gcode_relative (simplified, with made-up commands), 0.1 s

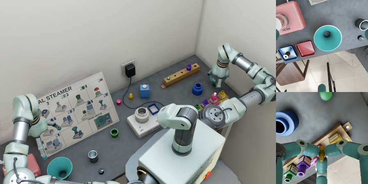R 231 -618 114, 0 0 -100, -99 -11 0, 11, tips 0 -14 132, 12 6 132, -11 6 132. L 515 286 284, 0 0 -100, 0 -100 0, 142, tips 0 82 147, 71 -41 147, -71 -41 147. Base. Camera -239 459 1378, 45 -45 -77, -72 -70 -2

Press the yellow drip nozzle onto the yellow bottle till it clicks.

T1 G91 G1 X-8.2 Y-1.4 Z-6.2 A0.2 B-0.3 C0.8 S0.0
T2 G91 G1 X-0.4 Y0.1 Z0.1
